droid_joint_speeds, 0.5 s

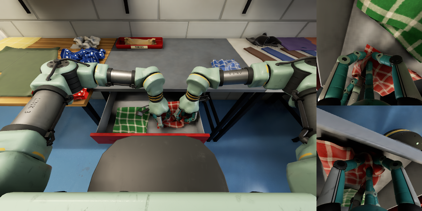R joints 92 36 -107 115 -116 83 64, 427 -127 690, -4 10 -99, -98 17 6, 23, tips 0 -20 146, 17 10 147, -17 10 146. L joints 86 17 -98 104 -110 86 119, 398 -17 692, -19 -17 -97, 49 84 -24, 17, tips 0 16 146, 15 -8 147, -15 -9 147. Torso joints 173. Base. Head 0 52. Camera 101 -1 1202, 62 0 -79, 0 -100 0

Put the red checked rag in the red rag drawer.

[0.00, 0.00, 0.00, 0.02, -0.01, 0.00, 0.02, 0.76, 0.000, -0.009, -0.001, 0.005, 0.003, -0.001, -0.004, 0.001, -0.001, 0.00, 0.01, 0.00, 0.02, 0.00, 0.00, 0.01, 0.82, 0.000, 0.010, 0.001, 0.001, -0.003, 0.000, -0.002, 0.000, -0.001, 0.000, 0.000, 0.000, 0.000, 0.00, 0.00]
